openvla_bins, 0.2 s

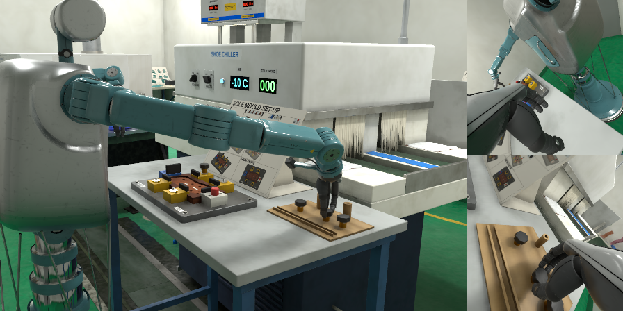R 247 144 1176, 0 97 23, 45 -20 87, 29, tips 15 25 124, 24 69 125, 6 69 125. L -433 -90 1656, -1 97 22, -40 -21 89, 64, tips 15 -7 124, 21 -87 126, 4 -86 125. Base. Camera 442, 1 -97 -23

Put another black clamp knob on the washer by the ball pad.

128 128 128 128 128 128 25 129 141 125 128 121 127 128 121 126 128 128 128 128 128 128 172 128 128 128 128 128 128 128 128 128 128 128 128
